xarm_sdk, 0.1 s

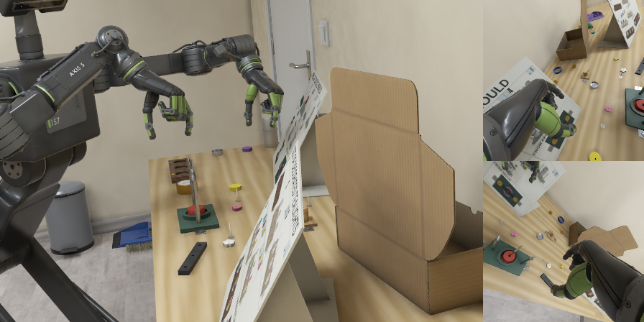R 504 -159 242, 7 -17 -98, 90 43 -1, 41, tips 15 9 125, 15 85 125, 6 44 74, -10 40 66, -21 39 59. L 585 157 191, -8 -30 -95, -96 29 -1, 41, tips 15 -8 124, 15 -85 125, 7 -44 74, -10 -40 66, -22 -39 60. Base. Camera 1224 -1357 525, -41 88 -25, 91 40 -10
right.set_servo_cartesian([504.2, -159.4, 242.0, -179.6, 10.5, 115.4])
right.set_gripper_position(363)
right.move_thumb(15.1, 8.6, 124.7)
right.move_index(15.4, 85.3, 125.1)
right.move_middle(6.2, 43.8, 74.2)
right.move_ring(-9.7, 40.3, 66.0)
right.move_little(-21.2, 38.8, 59.1)
left.set_servo_cartesian([584.7, 157.5, 191.5, -179.3, -17.8, -107.1])
left.set_gripper_position(365)
left.move_thumb(15.2, -8.3, 124.2)
left.move_index(15.5, -85.3, 125.4)
left.move_middle(6.6, -43.6, 74.0)
left.move_ring(-10.1, -40.2, 66.0)
left.move_little(-21.6, -38.8, 59.6)
base.move(0.0, 0.0, 0.0)

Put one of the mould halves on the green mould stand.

right.set_servo_cartesian([503.5, -158.3, 242.5, -179.6, 10.6, 115.4])
right.set_gripper_position(365)
right.move_thumb(15.2, 8.3, 124.7)
right.move_index(15.4, 85.5, 125.1)
right.move_middle(6.2, 43.9, 74.0)
right.move_ring(-9.8, 40.3, 66.1)
right.move_little(-21.3, 38.8, 58.8)
left.set_servo_cartesian([584.0, 158.5, 191.8, -179.3, -17.9, -107.2])
left.set_gripper_position(362)
left.move_thumb(15.3, -8.4, 124.2)
left.move_index(15.5, -85.5, 125.4)
left.move_middle(6.6, -43.6, 74.1)
left.move_ring(-10.1, -40.2, 65.5)
left.move_little(-21.4, -38.8, 59.8)
base.move(-29.9, 39.9, -1.1)
